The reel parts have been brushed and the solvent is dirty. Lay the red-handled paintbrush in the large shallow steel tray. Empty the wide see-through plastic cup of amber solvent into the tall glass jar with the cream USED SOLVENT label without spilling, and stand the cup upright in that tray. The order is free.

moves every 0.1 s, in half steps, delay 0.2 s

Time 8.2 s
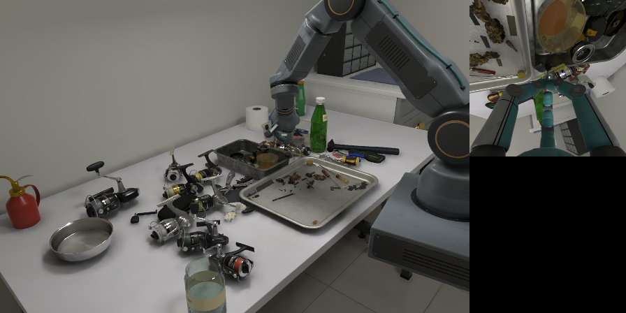C524 R537621558509586549469455584007t500490647i506501645m484509646e565506490

hold
hold
R509498465498498496500
R519498431498496493500
R528496396495492490500
R534498380497492489500
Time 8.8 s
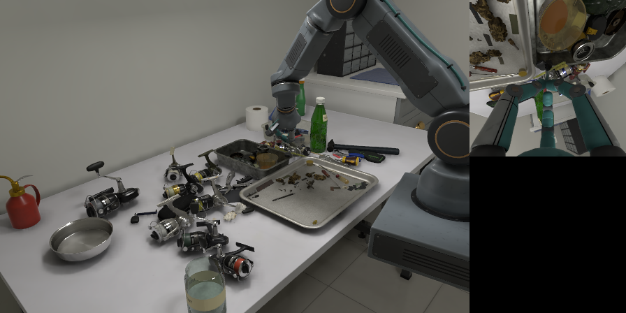C524 R537620555510587549468456584007t500490647i506501645m484509646e566504487

R538502373495490488500
R542508369495490488500
R543516367494490486500
R545522369494490486500
R544534373494490486500
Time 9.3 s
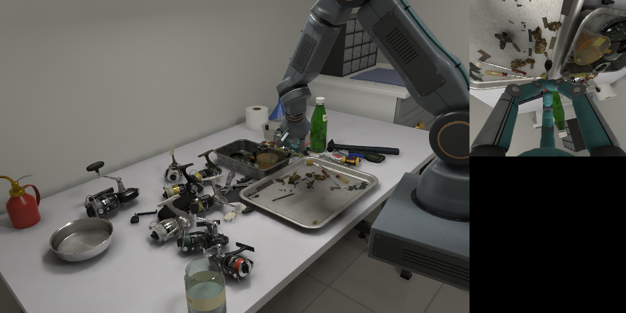C524 R545621529514587548459461582007t500490647i506501645m484509646e565497476

R543542377494490486500
R540558386491490486500
R539570396489492485500
R535578410488494487500
R528580426489494488500
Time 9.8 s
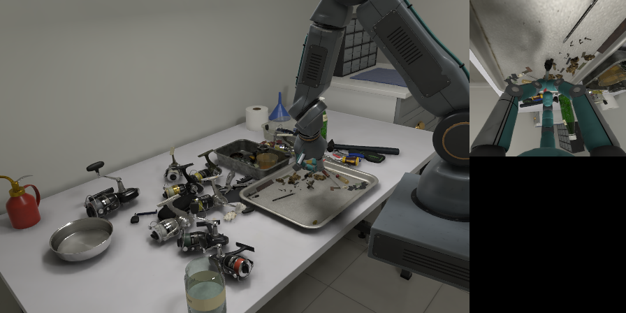C524 R553631504519587545450470581007t500490647i506501645m484509646e557499468

R520572448
R514560467
R508544483
R504530493
hold
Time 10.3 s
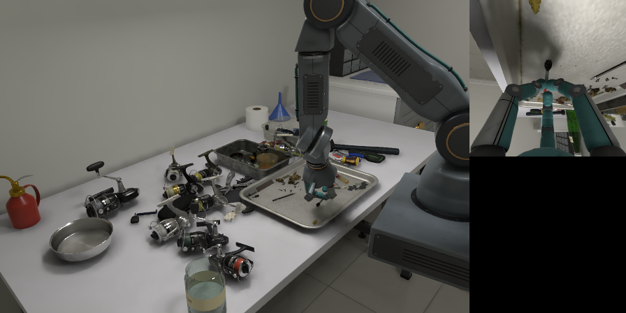C524 R557644494523588541446476581007t500490647i506501645m484509646e545511467

R500508500
hold
hold
hold
R503496500t500501500i498501499
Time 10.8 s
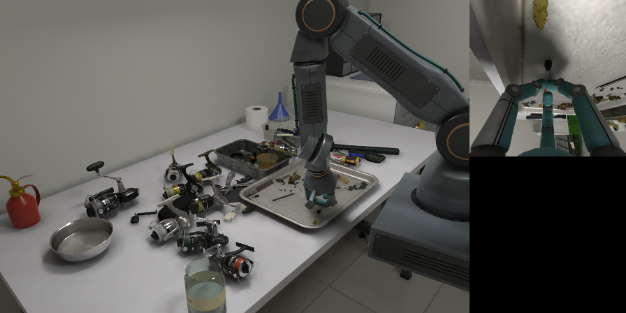C524 R557647493523588541446476581007t500490647i506501645m484509646e543513467

R503494500t500501500i499500500
R501488501t500499500i501500500m499501500
R501480501t500496500i503500500m497502500
R500466500t500494500i505502500m495503500
R497450503500502500500t500482499i518511500m486508500
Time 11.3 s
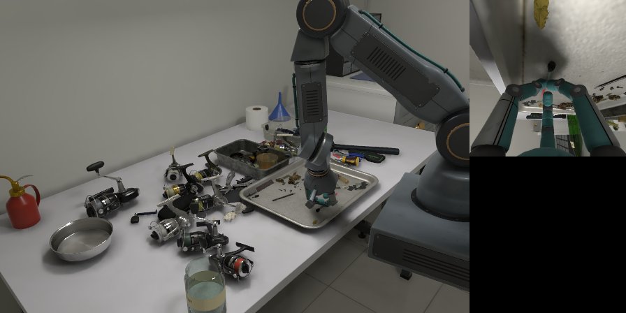C524 R557645493523588541446476581011t500488647i507502645m483510646e544511467

R490438515499508504500t500473499i527517501m477513500
R480430528496514510500t500468499i533521501m470517500
R470428546495522517500t500475500m480512500
R460430560493528523500t500486500m491505500
R450434574493532529500m500500499
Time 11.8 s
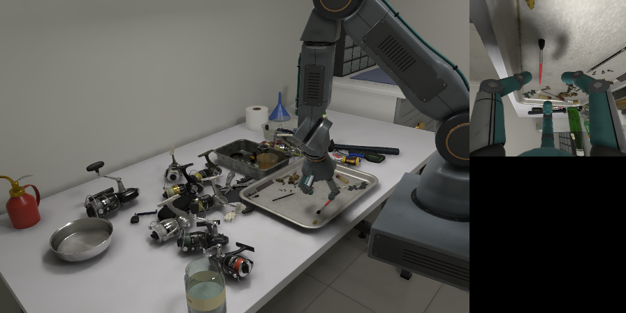C524 R554634497521590539452475584079t500454647i539522647m455526647e555501466

R445440585492534530500m502499500
R440450594492536533500
R438462603491536535500
R437474607491536535500
R437482610489534536500
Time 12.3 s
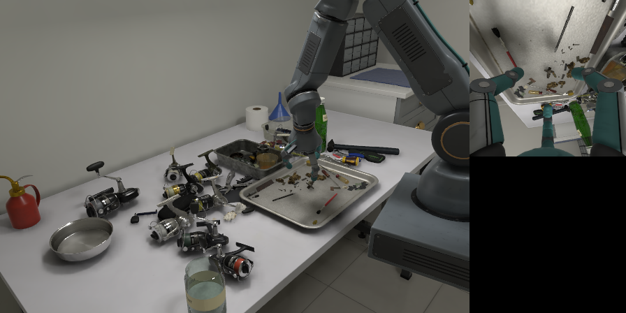C524 R543623513510595529479473594087t500449647i544525646m455526647e567494472

R440490610491534535500
R441498608492534536500
R445504604493532534500
R450508598492530533500
R457510587493526529500
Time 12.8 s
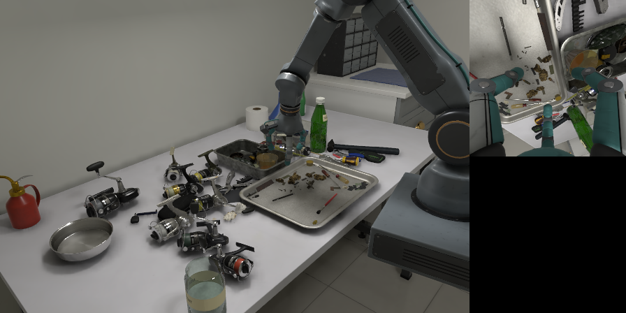C524 R530622534494597522508478597087t500449647i544525646m455526647e569500484

R462510576494522524500
R469510558
R477508541499508510500
R487504523
hold
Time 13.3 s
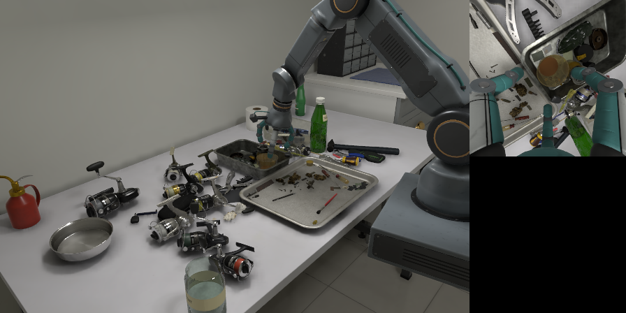C524 R522624549482596520524484596087t500449647i544525646m455526647e569507493

hold
hold
hold
R497520503
R495538506
R492556509
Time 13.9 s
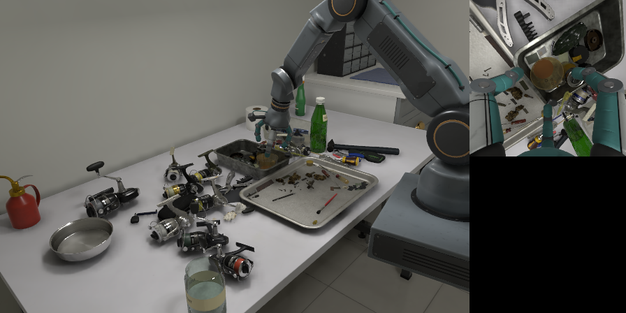C524 R522624550481596521525484596087t500449647i544525646m455526647e568508494

R491560510
R492558509
R492550509
R495538509
R497528506
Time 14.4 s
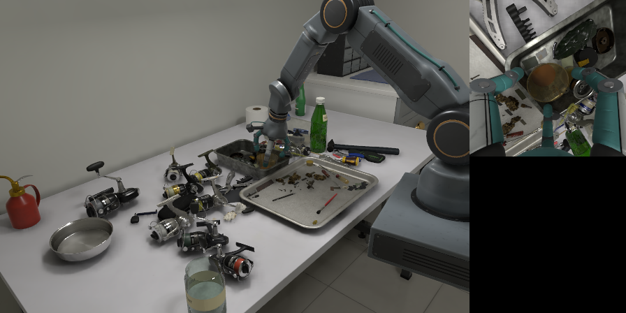C524 R520637553482596521525484596087t500449647i544525646m455526647e564516499

R500516503
hold
hold
hold
R500498500
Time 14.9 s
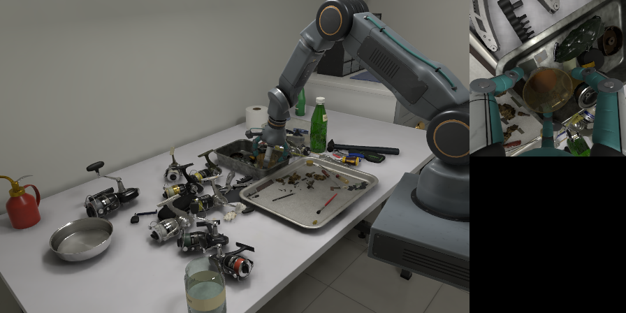C524 R519640553481596521525484596087t500449647i544525646m455526647e563519501

hold
Rt500505500i495498500m504497500
hold
Rt500505500i495497500m504497500
Rt500505500i496497500m504498500
Rt500505500i496497500m505498500
Rt500505500i496498500m505498500
Rt500505500i496498500m504498500
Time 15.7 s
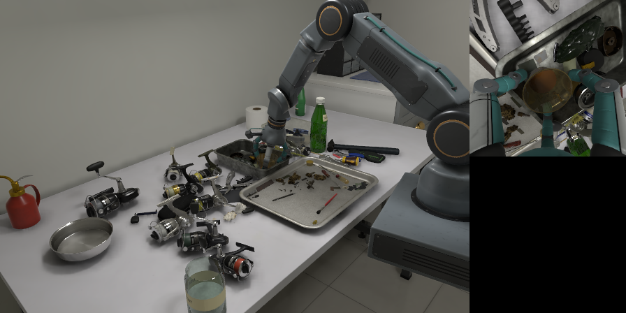C524 R519640553481596521525484596073t500456647i538522646m461523647e563520501

Rt500505500i496498500m504497500
Rt500501500i499499500m501499500
Rt500504499i495496499m506496499
Rt500507498i491494498m509494498
Ri491495498m509495498
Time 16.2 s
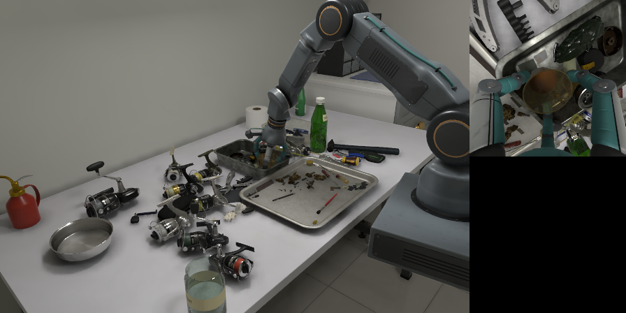C524 R519640553482596521525484596067t500459647i536521647m464521647e563519501

Rt500508498m509495498
hold
Ri492495499m509494498
Rt500507499
hold
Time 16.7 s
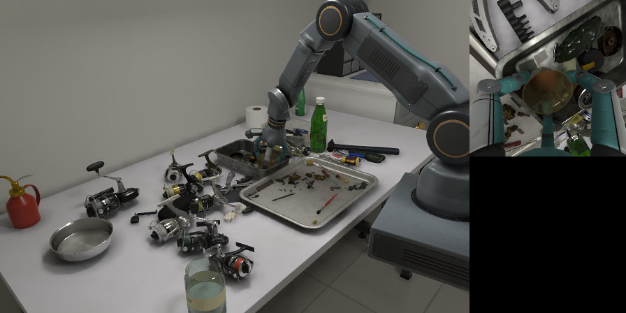C524 R519640553481596521525484596065t500460646i534520646m465521647e563520501

hold
R501488499
R501476499
R501456499
R501440499
